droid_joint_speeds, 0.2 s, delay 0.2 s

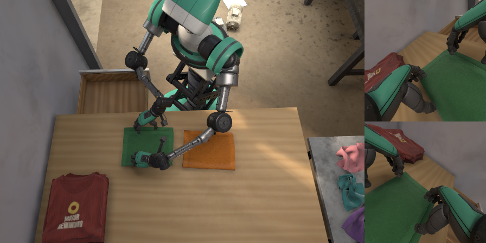R joints 65 -1 -73 87 14 -107 104, 503 103 883, 12 11 -99, 83 -56 4, 72, tips 15 4 124, 21 91 125, 4 91 126, -12 91 122, -27 92 108. L joints 64 36 -44 63 88 -75 -43, 613 210 878, -11 -11 -99, -55 83 -3, 74, tips 15 -2 124, 21 -91 125, 4 -91 125, -13 -92 122, -28 -93 108. Torso joints 239. Base. Camera 742 595 2176, -29 -28 -92, -70 71 0

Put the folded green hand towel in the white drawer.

[-0.01, -0.02, -0.12, -0.13, 0.02, 0.11, 0.12, 0.24, 0.000, 0.000, 0.000, 0.000, 0.000, 0.000, 0.000, 0.000, 0.000, 0.000, 0.000, 0.000, 0.000, 0.000, 0.000, -0.06, -0.06, -0.02, -0.07, -0.01, 0.07, -0.10, 0.23, 0.000, 0.000, 0.000, 0.000, 0.000, 0.000, 0.000, 0.000, 0.000, 0.000, 0.000, 0.000, 0.000, 0.000, 0.000, -0.002, 0.000, 0.000, 0.00]
